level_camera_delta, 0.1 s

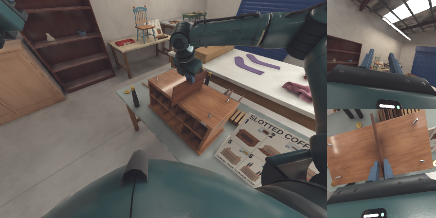R 127 288 455, 34 90 27, 63 -1 -77, 14. L -346 -17 356, -8 -46 89, 100 0 9, 42. Base. Head -11 47. Camera 650, 0 73 68, 100 0 0

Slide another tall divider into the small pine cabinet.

R500504500500500501500 L500500500
